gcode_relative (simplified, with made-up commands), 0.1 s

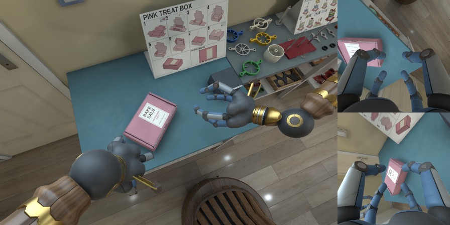R 602 102 187, 65 56 -51, -64 6 -76, 69, tips 0 -44 179, 45 0 179, 0 44 179, -44 0 179. L 476 422 177, 16 -3 -99, -99 -1 -16, 70, tips 0 45 179, 44 0 179, 0 -45 179, -44 0 179. Base. Camera 384 326 763, 35 -13 -93, -31 -95 2

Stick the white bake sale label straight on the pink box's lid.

M2
